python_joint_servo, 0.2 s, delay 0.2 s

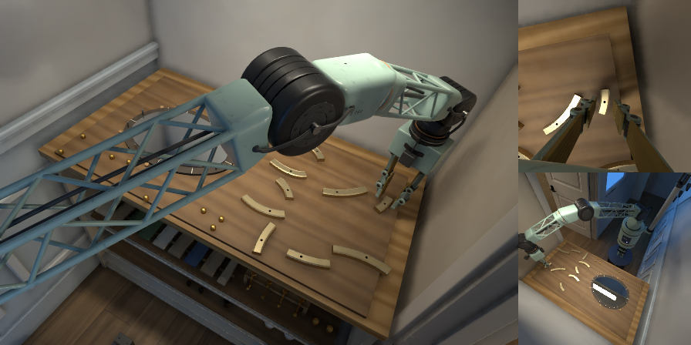R joints 31 70 40 0 69 -13, 954 -565 67, 0 0 -100, -32 -95 0, 42. Torso joints 142. Base. Camera 168 -455 817, 63 25 -73, 47 -88 10
arm.servo_j([0.548, 1.225, 0.704, -0.001, 1.211, -0.227])
arm.gripper.move(0.042)
torso.move(0.142)
base.move(0.000, 0.000, 0.000)

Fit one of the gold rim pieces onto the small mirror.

arm.servo_j([0.548, 1.243, 0.709, -0.001, 1.189, -0.226])
